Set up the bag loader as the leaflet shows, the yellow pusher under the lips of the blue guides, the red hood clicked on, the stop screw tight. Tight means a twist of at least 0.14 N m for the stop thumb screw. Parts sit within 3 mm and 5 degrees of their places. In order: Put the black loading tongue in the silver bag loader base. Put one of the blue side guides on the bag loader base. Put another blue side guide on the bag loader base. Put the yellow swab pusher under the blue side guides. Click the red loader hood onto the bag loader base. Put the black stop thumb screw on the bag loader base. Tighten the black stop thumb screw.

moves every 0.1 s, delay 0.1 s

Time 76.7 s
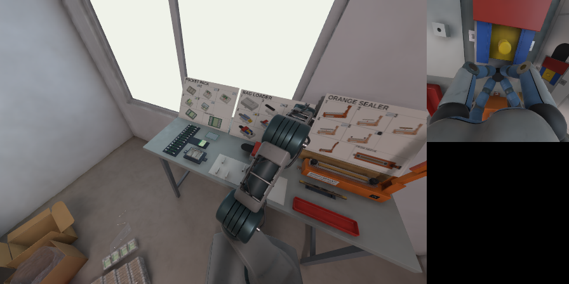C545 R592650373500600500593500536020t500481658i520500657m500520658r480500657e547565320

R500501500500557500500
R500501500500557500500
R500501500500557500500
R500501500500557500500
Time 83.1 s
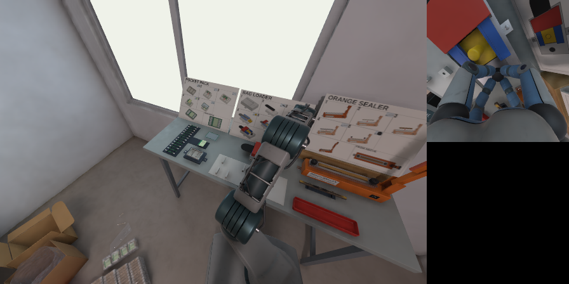C545 R592650373500600500593500463020t500480657i520500657m500520658r480500657e547566321

R500500500500557500500
R500500500500557500500
R500501500500556500500
R500500500500548499500
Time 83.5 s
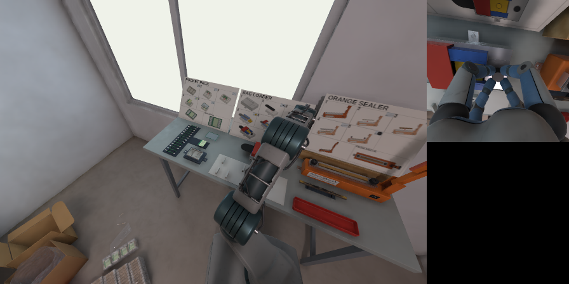C545 R592651373499600500534500406020t500480657i520500657m500520658r480500657e547567320

R500500500500537499500t500506497i491500496m500490495r508500496
R500500500500521500500t500502499i497500499m500496499r503500499
R500498500500505500500t500499500i501500500m500501500r499500500
R500497500500492500500t500497500i503500500m500503500r497500500
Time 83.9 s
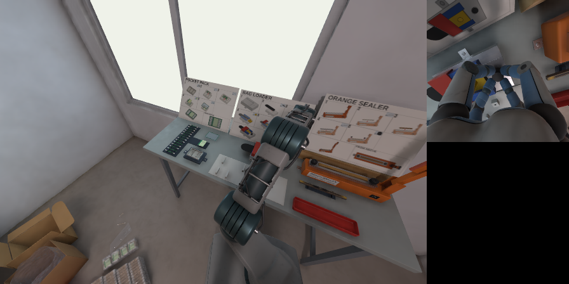C545 R592650373500600500490500401022t500479657i521500657m500520658r480500657e547566320

R500497500500482500500t500496500i504500500m500504500r496500500
R500497500500469500500t500497500e499503500
R500498500500457500500i501500500m500503500r499500500
R500499500500448500500i501500500r499500500
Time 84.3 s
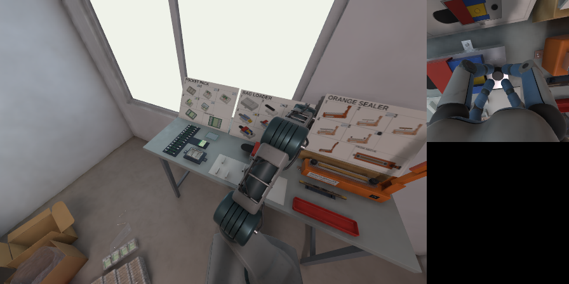C545 R592649373500600500525500403030t500475658i525500658m500524658r476500657e547567320

R501500500500443500500
R500500500500441501500
R499500500500441501500
R500500500500441500500
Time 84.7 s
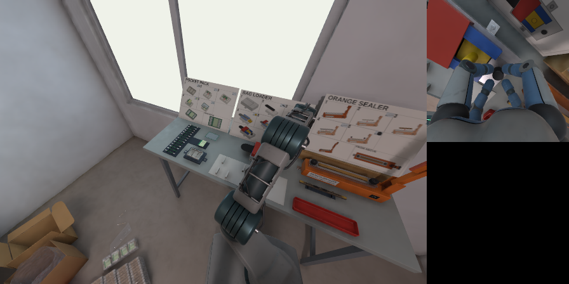C545 R592649373500600500589500454031t500475658i525500658m500525658r475500657e547566320

R501500500500441500500e499501499
R500500500500441500500
R500500500500441500500
R500499500500441500500
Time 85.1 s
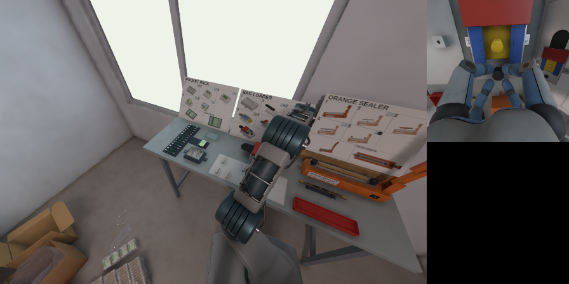C545 R592649373500600500592500539031t500475658i525500658m500525658r475500657e547565320

R500500500500441500500
R500500500500440500500e500502501
R500500500500440500500
R500500500500441500500
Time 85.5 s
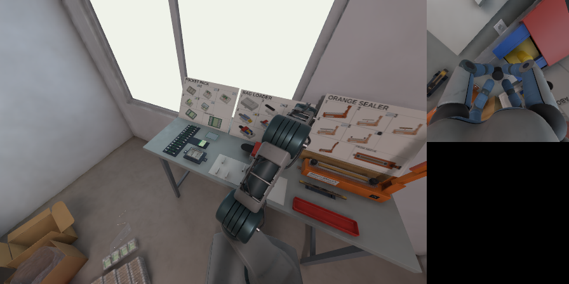C545 R592649373500600500527500596031t500475658i525500658m500525658r475500657e547565320

R501500500500441500500
R500500500500441500500
R499500500500441500500
R500500500500441500500e500501500
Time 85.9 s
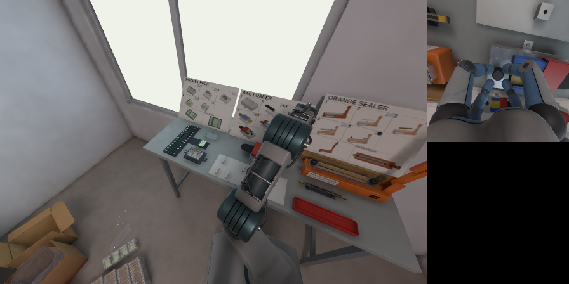C545 R592649373500600500443500582031t500475658i525500658m500525658r475500657e548564320

R500500500500441500500
R500501500500440500500
R500502500500442499500t500505500i495500500m500494499r504500500
R500503500500451500500
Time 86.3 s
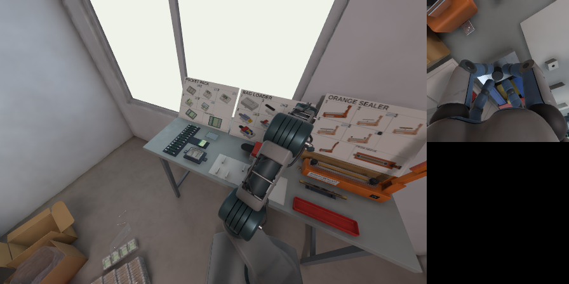C545 R592649373500600500400500508031t500475658i525500658m500525658r475500657e548563320

R500503500500462500500t500505500i495500500m500494500r504500501
R500503500500478500500t500500499i494500500m500495500r504500500
R500502500t500502499i497500499m500498499r502500499
Rt500506497i493500496m500493496r506500496
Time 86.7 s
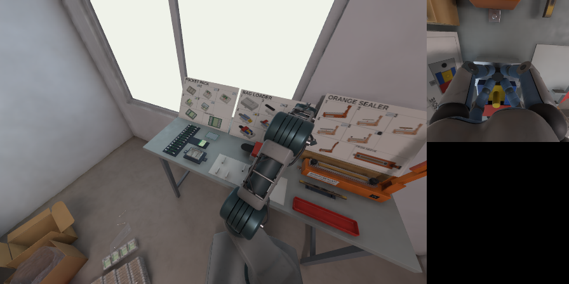C545 R592650373500600500407500462023t500478658i521500658m500520658r479500658e548563321

Rt500509496i489500494m500489494r511500494
Rt500509496i488500494m500488494r512500494
hold
R500500500500502500500t500508497r511500495
R500500500500514500500e498504500
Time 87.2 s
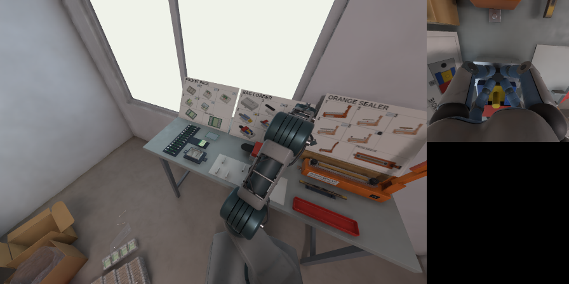C545 R592650373500600500407500463021t500480657i520500657m500520657r480500657e548563321

R500500501500529500500
R500500501500543500500
R500500501500552500500
R500500500500556499500
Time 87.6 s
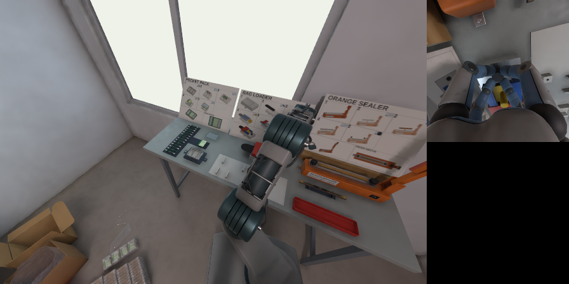C545 R592651374500600500400500501021t500480657i520500657m500520657r480500657e548564321

R500500500500557499500
R500500500500557500500
R500500500500557500500e499504500
R500500500500557500500
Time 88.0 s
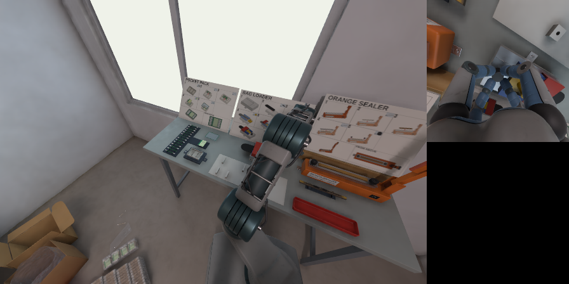C545 R592651373500600500434500575021t500480657i520500657m500520657r480500657e548564321

R500500500500557500500
R500500500500557500500
R500500500500557500500
R500500500500557500500
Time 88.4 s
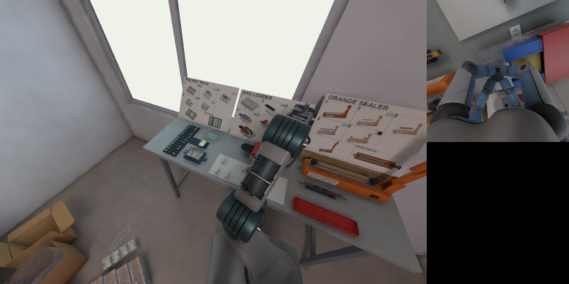C545 R592650373500600500513500599021t500480657i520500657m500520657r480500657e547565321

R500500500500557500500e499505500
R500500500501557500500
R500500500501557500500
R500500500500557500500
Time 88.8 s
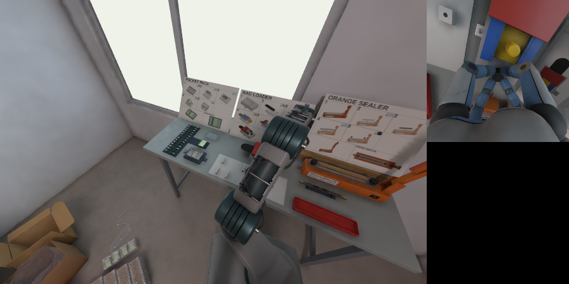C545 R592651374500600500583500556021t500480657i520500657m500520657r480500657e547566320

R500500500500558500500
R500500500500558500500
R500500500500557500500
R500500500500557500500e499505500
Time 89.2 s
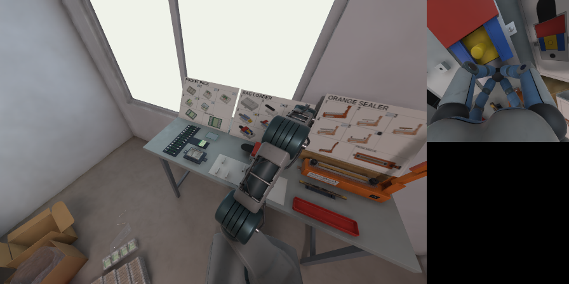C545 R592651374500600500596500474021t500480657i520500657m500520657r480500657e547566320

R500500500500557500500
R499500500500557500500
R500500500500556500500
R500500500500548500500
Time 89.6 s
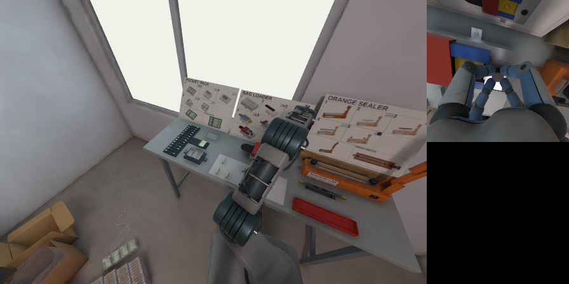C545 R592651373500600500544500410021t500480657i520500657m500520657r480500657e547567320

R500500500500537500500t500505498i491500496m500491496r508500497
R500499501500520500500t500502499i497500499m500497499r503500499
R500498501t500499500i501500500m500501500r499500500
R500497500500492500500t500497500i503500500m500503500r497500500
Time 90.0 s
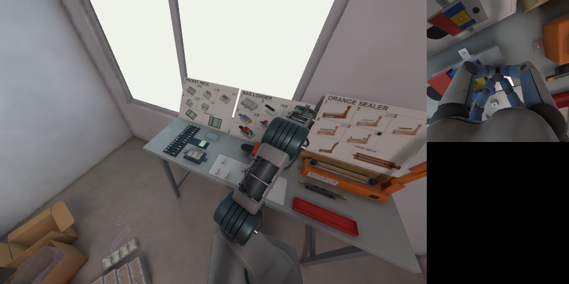C545 R592651373500600500491500400022t500480657i520500657m500520657r479500657e547567320

R500496500500481500500t500497500i503500500m500503500r497500500
R500496500500469500500
R500498500500458500500t500498500i502500500r499500500e499501499
R500500500500448500500m500501500r499500500
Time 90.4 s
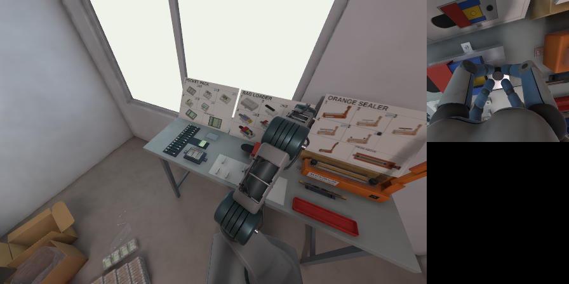C545 R592650374500600500517500401028t500477657i523500658m500524658r476500657e547566320

R500500500500443500500
R500500500500441500500i501500500m500501500
R500500499500441500500e499500499
R500500500500441500500
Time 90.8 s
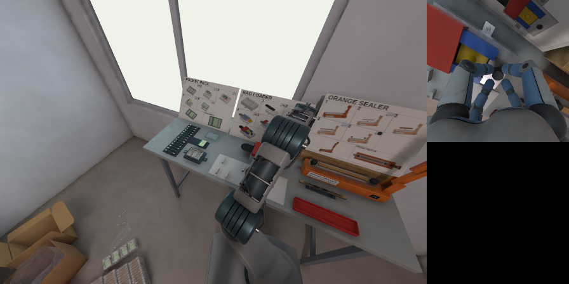C545 R592649374500600500583500445030t500475657i525500658m500524658r476500657e547565320

R500500500500441500500
R500500500500441500500
R500500500500441500500
R500500500500441500500e500503501
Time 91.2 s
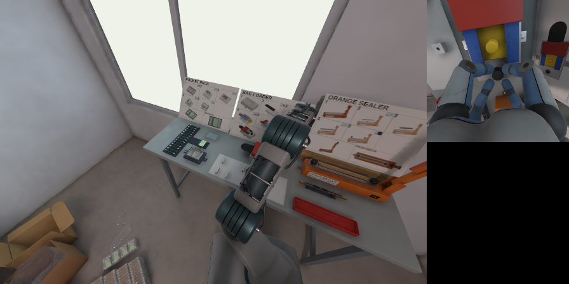C545 R592649374500600500596500529030t500475657i525500658m500525658r476500657e547565320

R501500500500440500500
R500500500500440500500
R500500500500441500500
R500500500500441500500
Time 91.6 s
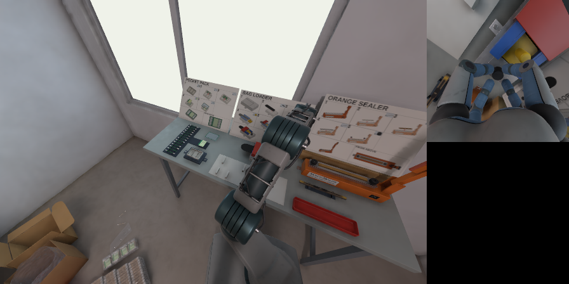C545 R592649374500600500538500593030t500475657i525500658m500525658r476500657e547565320

R500500500500441500500
R500500500500441500500
R500500500500441500500e500500500
R500500500500441499500
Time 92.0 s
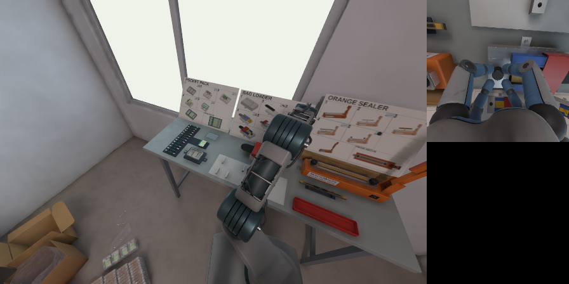C545 R592650374499600500452499588030t500475657i525500658m500525658r476500657e548564320

R500500500500440499500
R500501500500440500500
R500502500500443500500t500505500i495500500m500495500r504500500e500502501
R500503500500451500500
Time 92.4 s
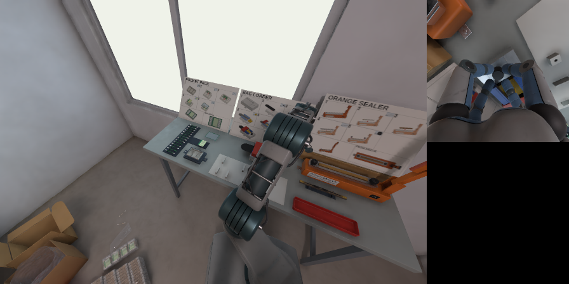C545 R592649374500600500402500518030t500475657i525500658m500525658r476500657e548563320

R499503500500462500500i495500500m500495500r504500500
R500503500500478500500t500499500i499500500m500494500r505500500
Rt500502500i497500499m500497499r501500500
Rt500505498i492500497m500493497r505500498
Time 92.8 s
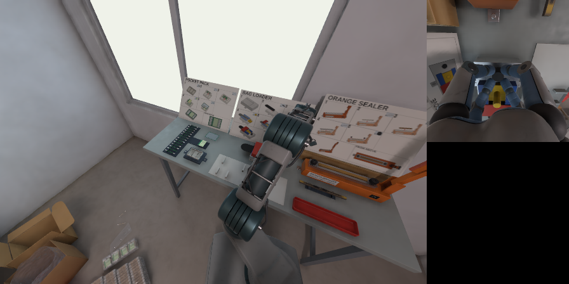C545 R592651374500600500407500463023t500479658i522500658m500521658r479500658e548564321

Rt500509496i488500494m500489494r509500495
Rt500509496i486500494m500488494r511500494
Ri487500494m500488494
R500500500500502500500t500509496i485500493m500486493r513500494
R500500500500513500500t500511494i482500491m500483491r515500492
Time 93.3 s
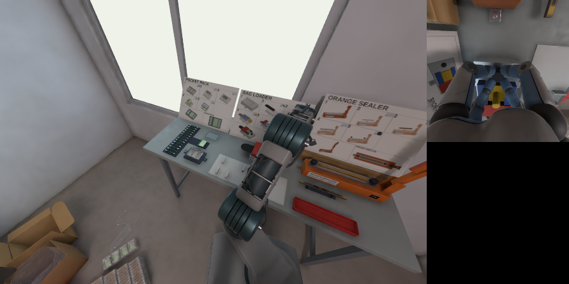C545 R592651374500600500407500462021t500480657i520500657m500520658r480500657e548564321

R500500500500527500500m500482491r516500492
R501500500500540500500
R501499500500549500500
R500499500500552500500
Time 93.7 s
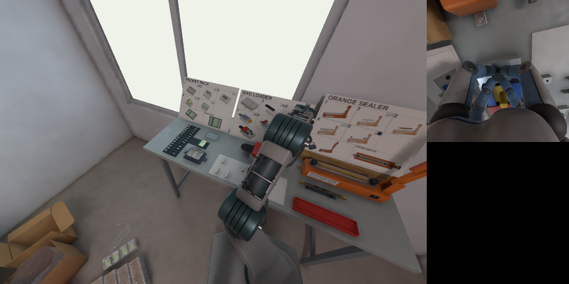C545 R592651374500600500400500497020t500480657i520500657m500519657r481500657e548564321

R500500500500553500500e499504500
R500500500500553500500
R500499500500553499500
R500500500499553500500
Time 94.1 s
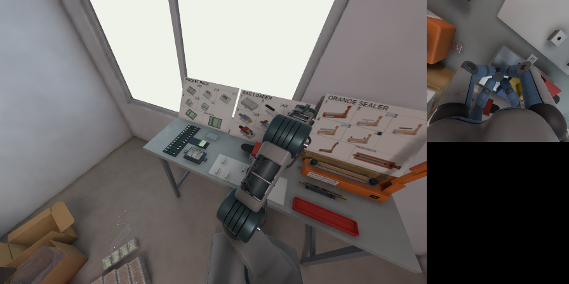C545 R592651374500600500427500569020t500480657i520500657m500519657r481500657e548565320

R500500500500553500500
R500499500500553500500
R500499500500553500500e499504500
R500500500500553500500
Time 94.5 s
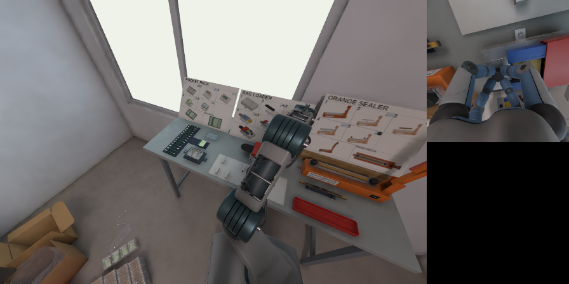C545 R592651374500600500498500600020t500480657i520500657m500519657r481500657e548565320

R500499500500553500500
R500499500500553500500
R500499500500553500500
R500499500500553500500
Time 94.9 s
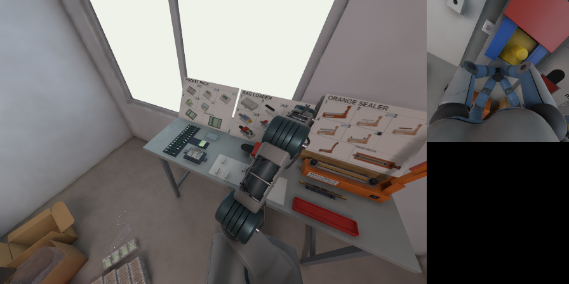C545 R592651373500600500570500572020t500480657i520500657m500519657r481500657e547566320

R500499500500553500500
R500499500500553500500e499505500
R500499500500552500500
R500499501500548500500
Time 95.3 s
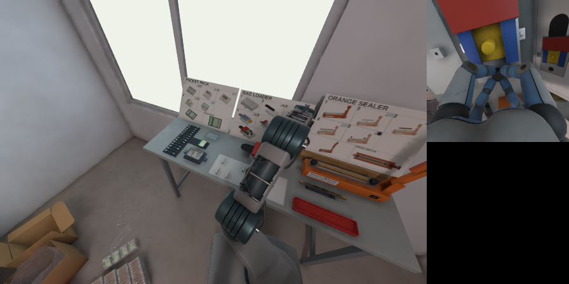C545 R592651373500600500600500501020t500480657i520500657m500519657r481500657e547566320

R500499501500542500500t500511495i482499491r516499492
R500499501500535500500
R500499501500529500500
R500499501500527500500
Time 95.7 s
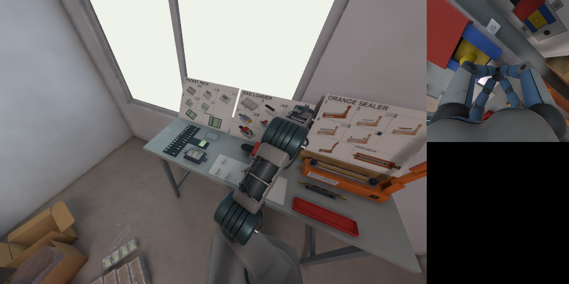C545 R592651373500600500581500441020t500480657i520500657m500519657r480500657e547567321

R500499501501526500500
R500499501501526500500i482499490m501482490r516499491
R500499501500527500500i482499490m501482490r516499491
R500499501500527500500i482499490m501482490r516499491
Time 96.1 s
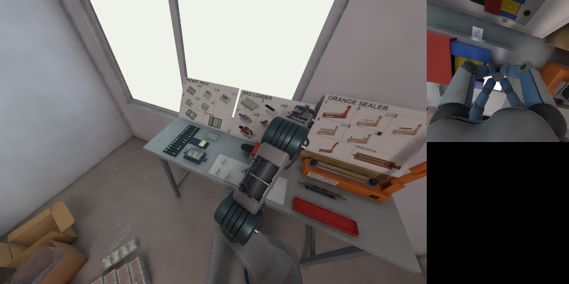C545 R592651373500600500552500414020t500480657i520500657m500519657r480500657e547567320

R500499501500526500500i482499491m501482490r516499492
R500499500500527500500i482499491m501482490r516499492e499503499
R500499501500526500500i482499491m501482490r516499492
R500499500500520500500i482499491m501482491r516499492
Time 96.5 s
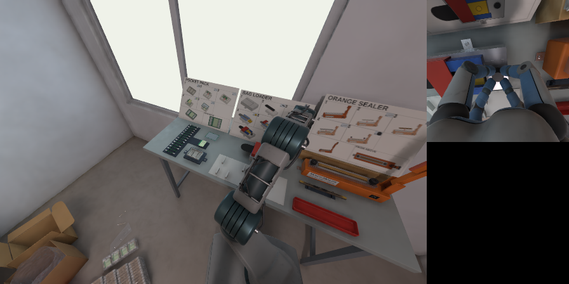C545 R592651373500600500515500401020t500480657i520500657m500519657r480500657e547567320

R500499500500513500500i482499491r516499492
R500500500500497500500i483499491m501482490r516499491
Ri483499491m501482490r516499491
Ri483499491m501482490r516499491
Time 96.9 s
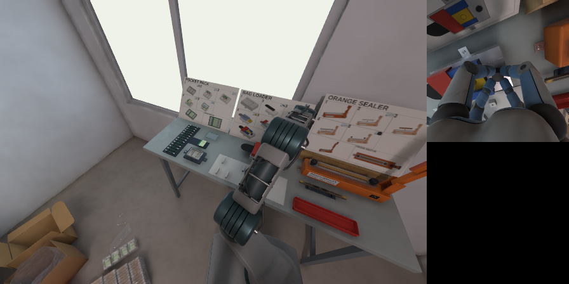C545 R592651373500600500500500400020t500480657i520500657m500520657r480500657e547567320

Ri483499491r516499492
Ri483499491r516499492
Rt500507497i488499494m500487494r512499495
R500499500t500502499i496500498m500496498r503500498
Rt500499500i501500500m500501500r499500500
R500497500t500497500i503500500m500503500r497500500
R500494500
R500487500
